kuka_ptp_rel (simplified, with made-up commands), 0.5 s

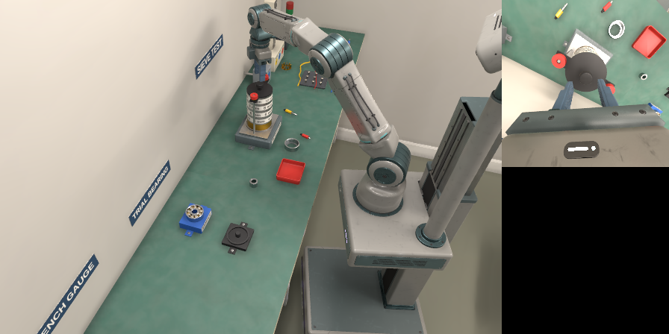R joints 22 33 -36 73 19 80 102, 473 -395 1084, 0 0 -100, -36 93 0, 44. Torso joints 482. Base. Camera 430 909 1927, 4 -70 -71, -100 -5 -1

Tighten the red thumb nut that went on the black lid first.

PTP_REL {A1 9.21, A2 4.89, A3 5.52, A4 -4.25, A5 -0.50, A6 -1.57, A7 -27.08}
